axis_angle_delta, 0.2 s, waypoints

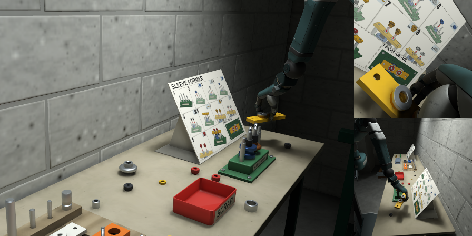R 440 -370 130, -8 -10 -99, 82 -58 -1, 36, tips 15 22 124, 24 72 125, 6 73 125. Base. Camera 268 1162 555, 32 -90 -29, -93 -35 6

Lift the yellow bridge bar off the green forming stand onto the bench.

position: -0.3 -1.8 -4.9; rotation: -0.41 -0.09 -0.91 1.3; gripper: 2.1; thumb: 0.3 3.7 -1.4; index: -0.2 -1.9 -0.5; middle: 0.0 -1.7 -0.6
base: 0.0 0.0 0.0
